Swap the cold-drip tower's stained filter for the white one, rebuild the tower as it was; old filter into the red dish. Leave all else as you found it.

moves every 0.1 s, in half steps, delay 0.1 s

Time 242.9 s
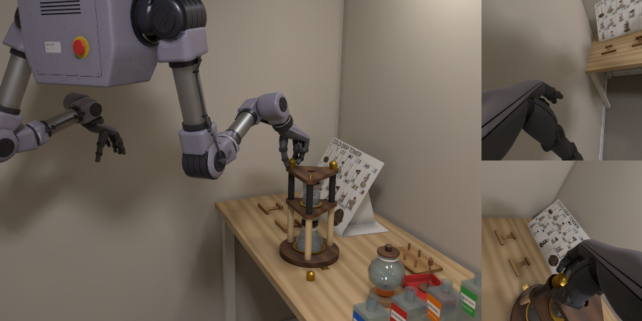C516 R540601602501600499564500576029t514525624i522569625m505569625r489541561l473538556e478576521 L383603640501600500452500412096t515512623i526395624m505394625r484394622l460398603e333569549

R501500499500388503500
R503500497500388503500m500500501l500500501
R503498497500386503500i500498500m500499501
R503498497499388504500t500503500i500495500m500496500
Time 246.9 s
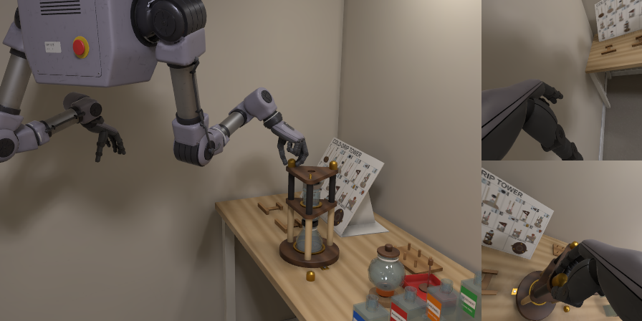C516 R540601602500600500600500496024t515527624i522566625m505567625r488543556l472540551e468572542 L383603640501600500452500412096t515512623i526395624m505394625r484394622l460398603e333569549

R500500497500386500500t500498500m500503500r500499505l500499505
R500500497501388501500m500500501r500499505l500499505
R499500499501388501500t500501500m500499500r500499505l500499504
R500500497501386501500r500499504l500499503
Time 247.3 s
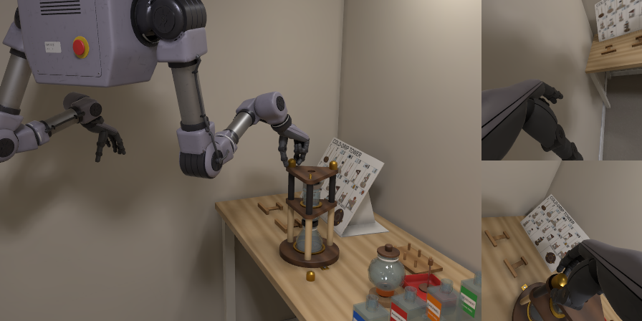C516 R540601602500600499572500569031t515524624i522569625m505570625r489541562l473538557e474576526 L383603640501600500452500412096t515512623i526395624m505394625r484394622l460398603e333569549

R500500497501384501500l500499502
R500500497500386503500r500499501
R500500497500388503500l500500501
R503500497500386503500i500499500m500499500
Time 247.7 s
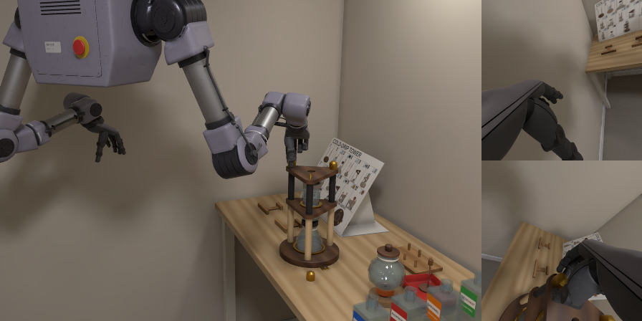C516 R540601602501600499500501600030t515525624i522569625m505569625r489540566l473537559e496572513 L383603640501600500452500412096t515512623i526395624m505394625r484394622l460398603e333569549

R503500497500386503500t500504500i500496500m500495500
R504498498499388504500
R503498500497388503500i500496500m500495500
R503498500499394501500t500503500i500496500m500499500
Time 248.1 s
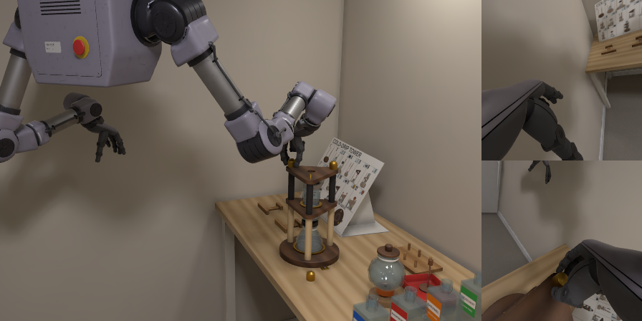C516 R541601601501600500428501570023t515528624i522566625m505565625r489540566l473538560e511564521 L383603640501600500452500412096t515512623i526395624m505394625r484394622l460398603e334569548

R500498500499430501500t500503500i500501500m500501500
R500500497497478503500i500498499m500498499
R500502497499538501500t501511497i499493498m500493498r500501498l500500498
R499500499499586501500t502519494i499489497m500489496r500500497
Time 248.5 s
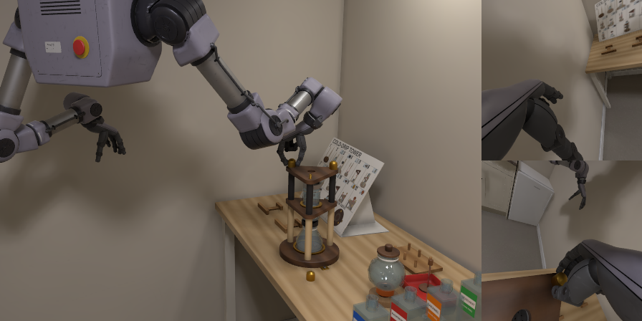C516 R541601602500600500408500538021t514529624i522566625m505565625r489540566l473538560e512560536 L383603640501600500452500412096t515512623i526395624m505394625r484394622l460398603e334569548

R497500497500610500500t503521493i499489497m500490496r500500497l500500497
R496500499500612500500t504521493i499488497m500489496r500500497
R496500499500616500500r500500497l500500498
R496500502501616501500r500500497l500500498
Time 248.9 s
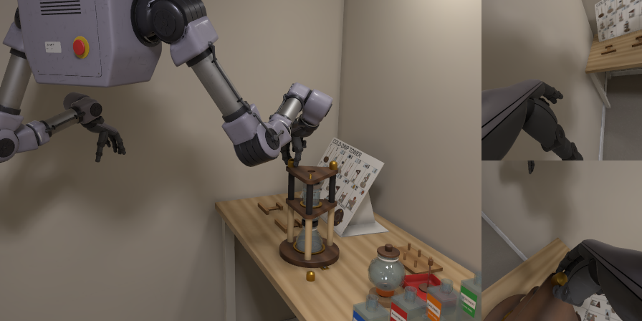C516 R541601602501600499458501591018t513530624i522564625m505563625r489540562l473538556e509565518 L383603640501600500452500412096t515512623i526395624m505394625r484394622l460398603e333569549

R496500502503616500500m500490496r500501497l500500498
R496500502501614499500
R497500503501614499500t505522492r500501498l500501498
R497500503501614499500
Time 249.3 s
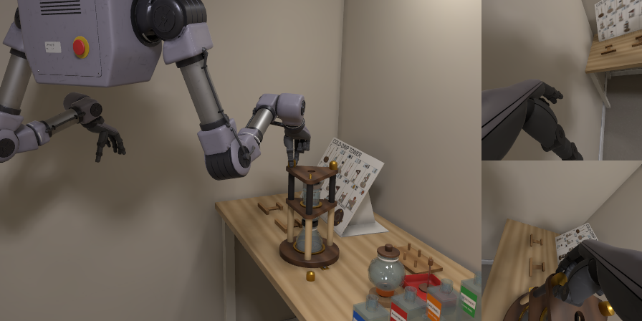C516 R540601602500600500538500592018t513530624i522564625m505562625r488541558l473538554e491574514 L383603640501600500452500412096t515512623i526395624m505394625r484394622l460398603e334569548

R497500503500614500500r500501498l500501498
R499500504500616500500
R499500504499616499500
R500500506499616499500r500501499l500501499
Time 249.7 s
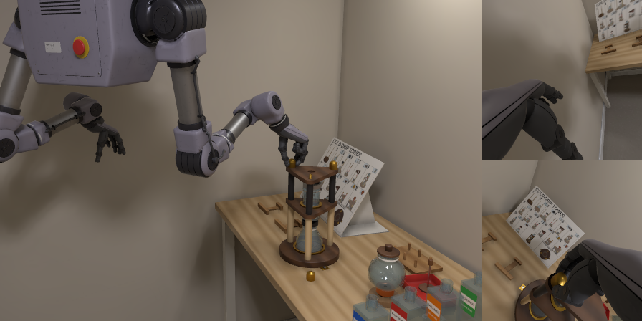C516 R540601602499600500593500538017t514530624i522564625m505562625r488542556l473539552e472576528 L383603640501600500452500412096t515512623i526395624m505394625r484394622l460398603e334569548

R500500506499616499500
R502498504500614500500
R502498504500614500500
R502498504499606499500t504517495i499492497m500493497
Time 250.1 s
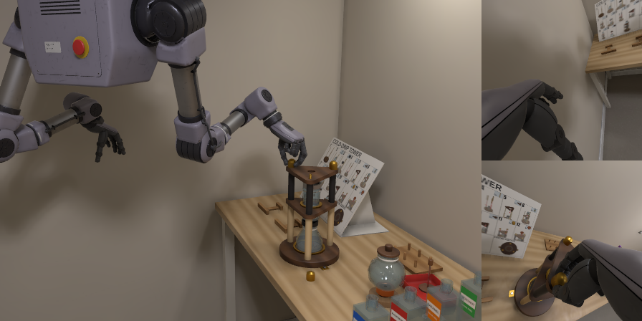C516 R540601602499600500591501459018t514530624i522563625m505562625r488543555l472540551e470571546 L383603640501600500452500412096t515512623i526395624m505394625r484394622l460398603e334569548

R503498503499570499500t501506499i500497499m500497499
R503500503499522499500t500499500i500501500m500499500
R500500503500460500500m500500499
R497500503501414501500t500500499i500501500m500501499
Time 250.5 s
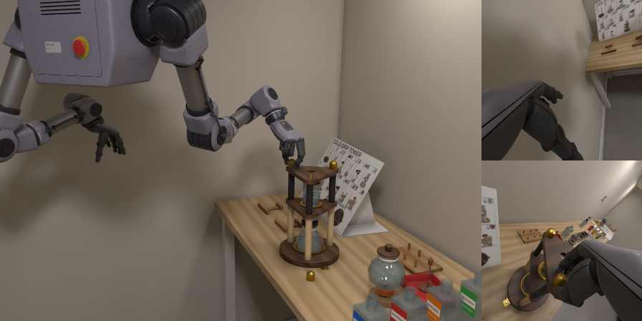C516 R541601602500600500571500430020t513528624i522564625m505563625r488543555l472540551e476566555 L383603640501600500452500412096t515512623i526395624m505394625r484394622l460398603e334569548

R497500500500392500500t500499500i500501500
R499500499500388500500t500497500i500503500m500502500
R499500499500390500500t500496500i500505500m500503500
R499500499501388499500t500497500i500504500m500503500
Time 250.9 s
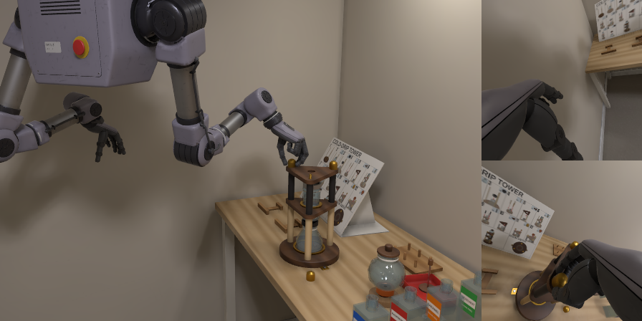C516 R540601602499600500600501497025t513527624i522567625m505566625r488543555l472540551e468572542 L383603640501600500452500412096t515512623i526395624m505394625r484394622l460398603e333569549

R499500499501386499500t501499500m500502500r500499503l500499502
R500500497500386500500r500499505l500499504
R501500499501386501500r500499505l500499505
R500500497501386501500m500501500r500499505l500499505
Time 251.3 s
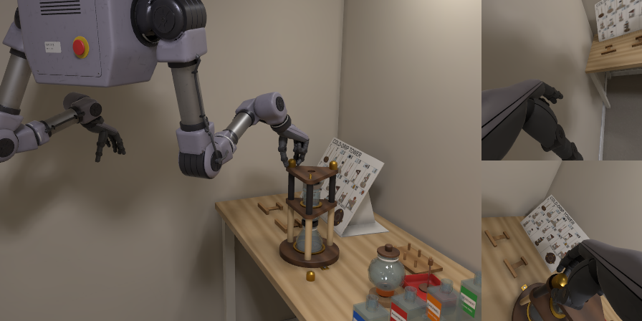C516 R540601602501600499572500569029t514525624i523570625m505569625r488542559l473539554e474576526 L383603640501600500452500412096t515512623i526395624m505394625r484394622l460398603e333569549

R500500497500386503500r500499505l500499504
R500500497499388501500r500499504
R503500497500388503500r500499503
R504500496500386503500t501500500i500498500m500499500l500500501
